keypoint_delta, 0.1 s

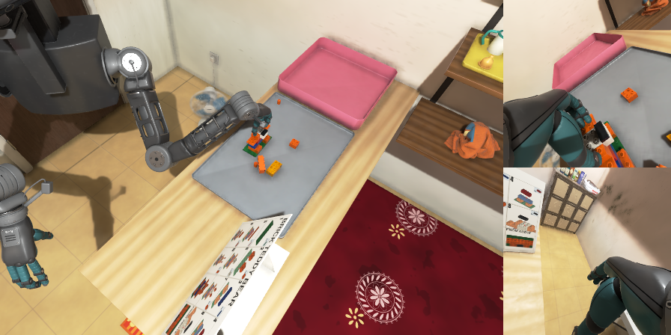R -470 770 220, 0 100 0, 21 0 -98, 96, tips 15 -12 123, 21 106 124, 4 106 125, -13 107 122. L 83 894 778, -1 100 1, -59 0 -81, 50, tips 15 -12 125, 23 -77 125, 6 -77 125, -10 -40 66. Base. Camera 1781, 5 83 55, 100 -5 0

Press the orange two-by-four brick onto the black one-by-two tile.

R500500500 L500501499502500504497500496t502496500i500502500m500501500r500500500 B500500500
